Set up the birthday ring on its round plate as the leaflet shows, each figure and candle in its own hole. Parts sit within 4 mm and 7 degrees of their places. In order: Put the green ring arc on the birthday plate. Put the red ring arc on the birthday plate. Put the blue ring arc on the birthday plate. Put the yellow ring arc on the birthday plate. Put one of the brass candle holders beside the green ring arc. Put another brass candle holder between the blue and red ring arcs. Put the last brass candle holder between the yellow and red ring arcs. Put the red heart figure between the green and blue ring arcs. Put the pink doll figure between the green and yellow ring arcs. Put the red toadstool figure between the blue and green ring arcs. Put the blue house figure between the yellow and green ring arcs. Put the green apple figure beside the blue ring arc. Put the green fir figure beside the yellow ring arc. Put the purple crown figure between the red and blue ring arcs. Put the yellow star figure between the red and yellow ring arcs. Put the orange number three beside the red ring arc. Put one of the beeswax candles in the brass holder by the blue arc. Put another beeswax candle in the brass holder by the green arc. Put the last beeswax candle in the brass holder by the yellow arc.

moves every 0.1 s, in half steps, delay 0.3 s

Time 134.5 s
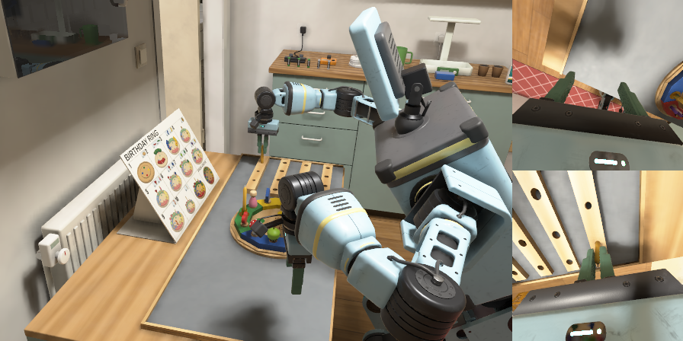C527 R511672642500600500402500522010e588620645 L525656441500600500495500600080e565613376

R527450425
R537468395
R544490375e504494502
R547500368e499492498
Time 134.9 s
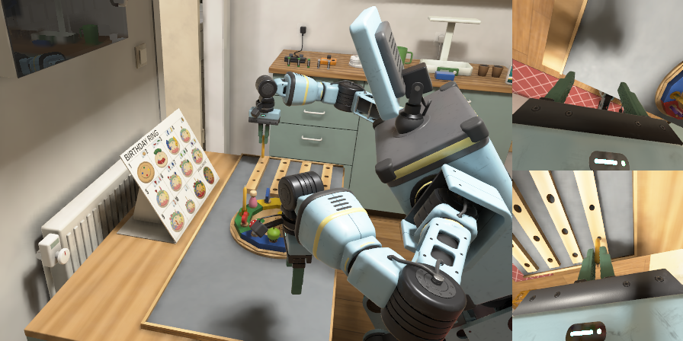C527 R512661639500600500402500522010e589615645 L525656441500600500495500600080e565612376

R548502367
R547502368
R546502367
R547500365499498498500e452492469
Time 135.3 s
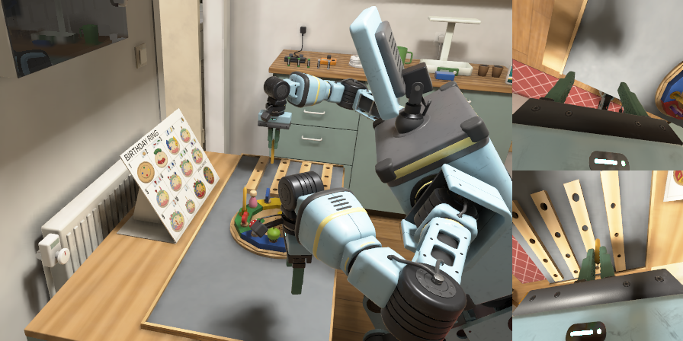C527 R521656614500600501402499522010e590613646 L525656441500600500495500600080e565612376

R548502367e445488459
R546502371e440484450
R543498376
R536502404
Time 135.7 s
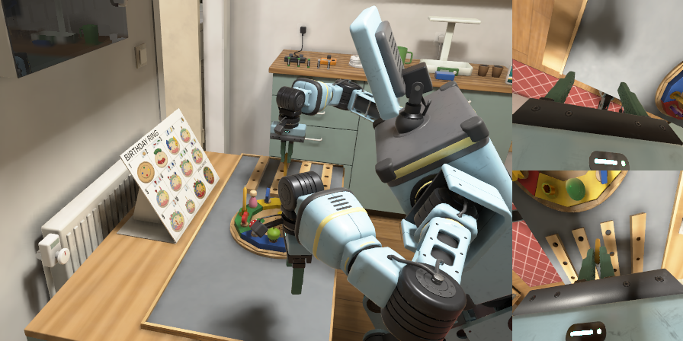C527 R531656585499600501402499521010e583612641 L525656441500600500495500600080e565613376

R522502436
R511502467
hold
hold
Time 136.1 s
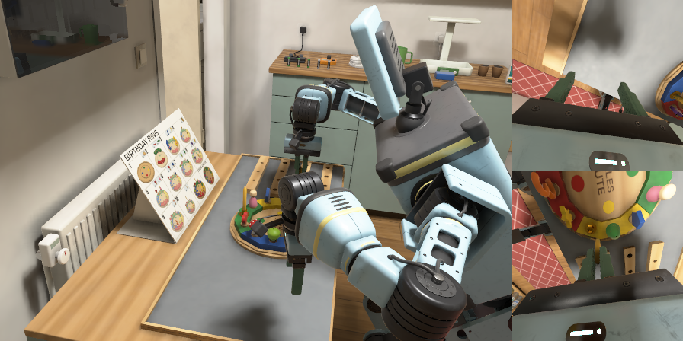C527 R539657560500600501402499521010e570609630 L525656441500600500495500600080e565612376

hold
R499506498
R499514496
R499518496
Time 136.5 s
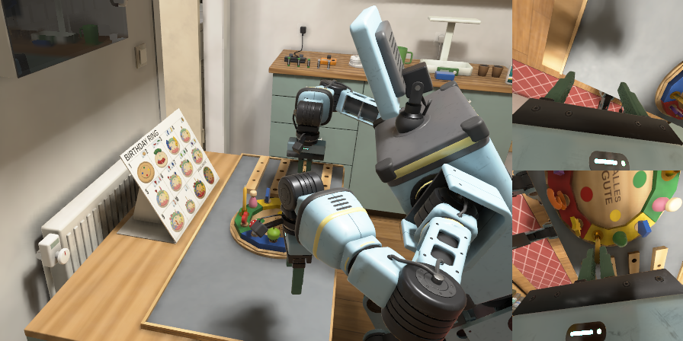C527 R541657556500600500402500521010e568609627 L525656441500600500495500600080e565612376

R500518500
R500520500
R500524500
R500520500
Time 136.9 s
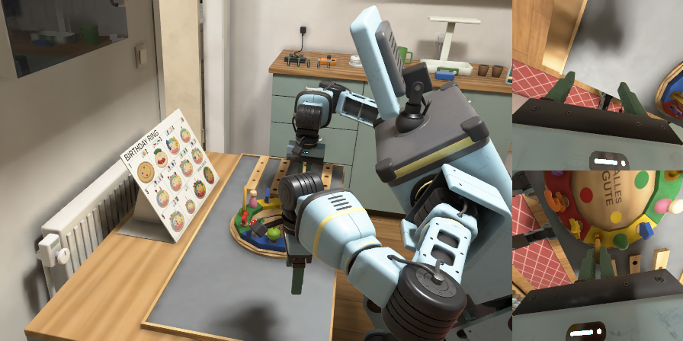C527 R541660555500600500402500521010e568611627 L525656441500600500495500600080e565612376

R500514500
hold
R500504500
hold
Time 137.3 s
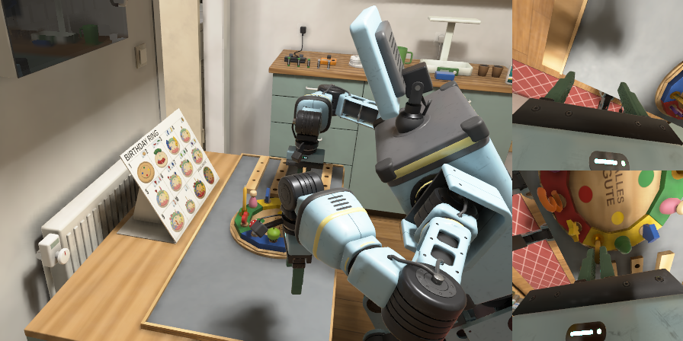C527 R541664555500600500402500521010e567613627 L525656441500600500495500600080e565612376

hold
R498504501499500498510
hold
R500504500
hold
R500488500
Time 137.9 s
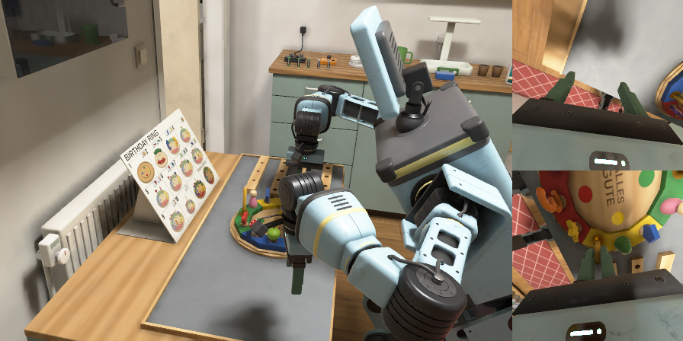C527 R541664555500600500402500521012e568614627 L525656441500600500495500600080e565612376

R500470500
R501446502e502464496
R502424503
R508424521
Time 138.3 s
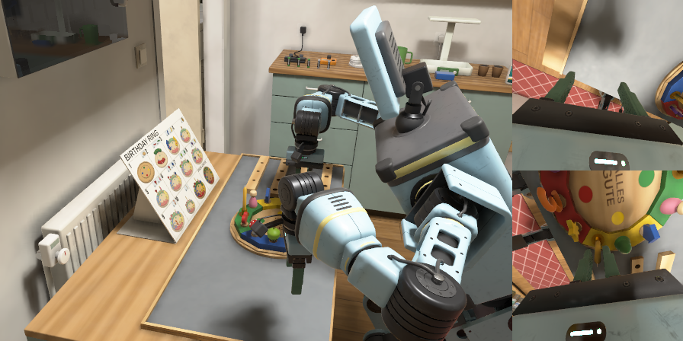C527 R541664555500600500402500521020e568614627 L525656441500600500495500600080e565612376

R521448552
R534480582500500500529
R541504602e586512576
R545518611500500500540e606518576
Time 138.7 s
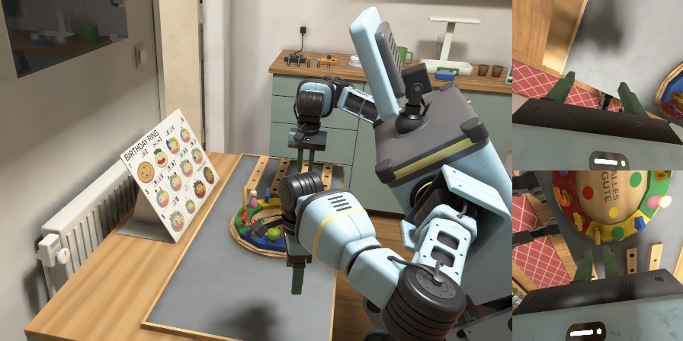C527 R542648559500600500402500521020e569606628 L525656441500600500495500600080e565612376

R545520611500500500536
R544522609
R540522605
R532524583
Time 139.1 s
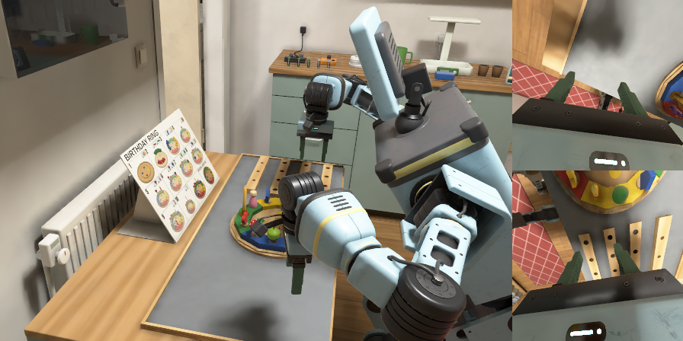C527 R550649578500600499402500521058e588608644 L525656441500600500495500600080e565612376

R521530552
R509526523
R502514506
hold
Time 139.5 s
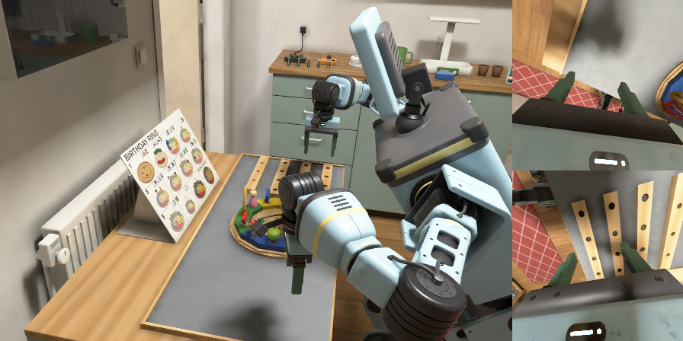C527 R559654601500600499402500521080e611614654 L525656441500600500495500600080e565612376

R500500500
hold
hold
hold
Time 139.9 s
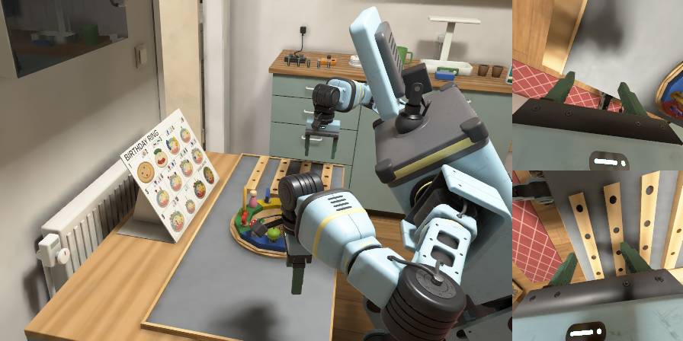C527 R560657602500600500402500521080e615616655 L525656441500600500495500600080e565612376

hold
hold
hold
hold
